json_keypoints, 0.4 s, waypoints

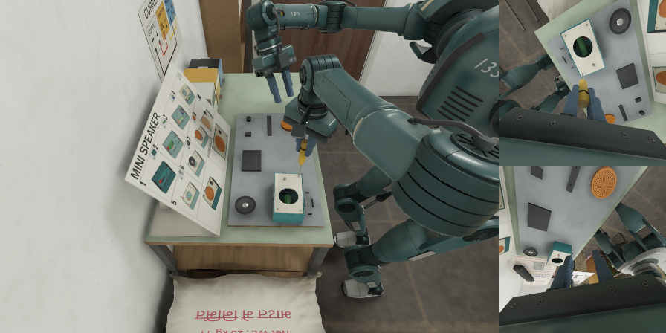R 457 -133 1021, -31 39 -87, -77 -64 -1, 37. L 413 52 1000, 1 0 -100, 78 -63 1, 16. Base. Camera 517 496 1489, 5 -62 -78, -100 -4 -3
{"right": {"points": [494.7, -179.5, 1125.2, 479.1, -115.2, 1021.2, 435.5, -151.3, 1020.8]}, "left": {"points": [412.0, 52.2, 1120.4, 426.8, 40.8, 1000.5, 399.1, 63.1, 1000.2]}, "base": [0.0, 0.0, 0.000]}

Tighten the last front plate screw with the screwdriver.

{"right": {"points": [494.6, -179.6, 1125.0, 479.1, -115.3, 1021.0, 435.5, -151.4, 1020.6]}, "left": {"points": [412.5, 51.9, 1121.0, 422.9, 48.9, 1001.0, 403.4, 53.8, 1000.9]}, "base": [-0.2, 0.0, 0.000]}
